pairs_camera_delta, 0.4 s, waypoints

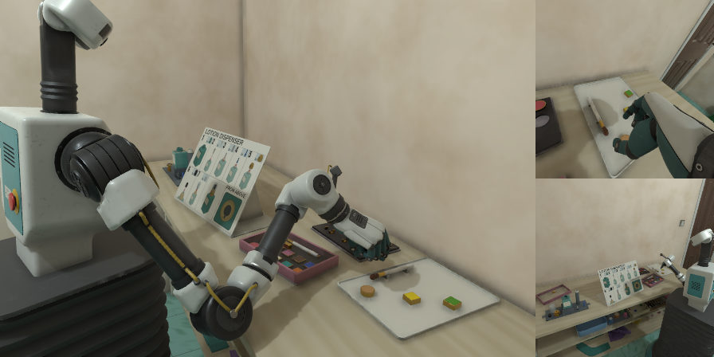R 236 175 913, 21 79 57, 89 8 -44, 26, tips 15 19 124, 15 75 125, 6 44 74, -10 40 66, -21 39 60. Base. Camera 534, 1 -95 -30

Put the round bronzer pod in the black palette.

position x=-6 y=+42 z=-18 rotation rx=+6.4 ry=+5.9 rz=+2.0 grip=-1 thumb thumb_x=+0 thumb_y=+0 thumb_z=+0 index index_x=+0 index_y=+0 index_z=+0 middle middle_x=+0 middle_y=+0 middle_z=+0 ring ring_x=+0 ring_y=+0 ring_z=-1 little little_x=+0 little_y=+0 little_z=+0 | base forward=+0 left=+0 turn_left=+0.0
